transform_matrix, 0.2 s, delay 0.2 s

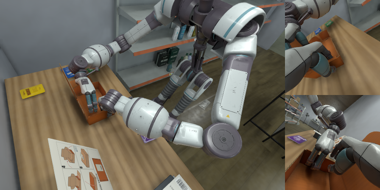R 678 -21 880, 7 51 -86, 11 85 51, 33, tips 21 32 153, 30 85 154, 5 85 154. L 608 9 816, -1 7 -100, -6 100 7, 4, tips 22 -46 152, 31 -70 153, 7 -71 152. Base. Camera 804 499 1562, -46 -51 -73, -83 54 14
right matrix: -0.991 0.113 0.073 0.678 0.135 0.852 0.506 -0.021 -0.005 0.511 -0.859 0.880; gripper: 0.033; thumb: 0.021 0.032 0.153; index: 0.030 0.085 0.154; middle: 0.005 0.085 0.154
left matrix: -0.998 -0.060 -0.005 0.608 -0.060 0.996 0.072 0.009 0.001 0.072 -0.997 0.816; gripper: 0.004; thumb: 0.022 -0.046 0.152; index: 0.031 -0.070 0.153; middle: 0.007 -0.071 0.152
base: 0.000 0.000 0.000

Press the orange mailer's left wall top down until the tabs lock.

right matrix: -0.985 0.146 0.093 0.679 0.173 0.847 0.502 -0.017 -0.005 0.511 -0.860 0.864
left matrix: -0.998 -0.058 -0.008 0.608 -0.058 0.996 0.071 0.008 0.004 0.071 -0.997 0.812; gripper: 0.000; thumb: 0.024 -0.066 0.145; index: 0.030 -0.057 0.148; middle: 0.007 -0.065 0.149
